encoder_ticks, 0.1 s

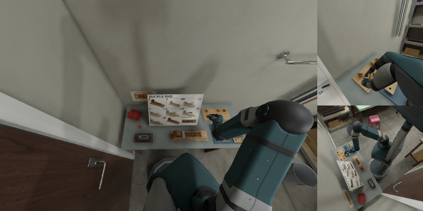R joints -28 50 127 -50 57, 506 278 147, 16 66 -74, 97 -25 -1, 7, tips 16 31 124, 16 64 126, 6 44 65. Torso joints 749. Base. Head 55 60. Camera -22 228 904, 29 41 -87, 82 -57 0
1730,2612,3495,1478,2699,7,16,31,124,16,64,126,6,44,65,749,0,0,2048,2674,2731

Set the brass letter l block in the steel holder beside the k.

1665,2559,3578,1447,2714,0,17,40,122,17,56,124,6,44,65,749,0,0,2048,2673,2731
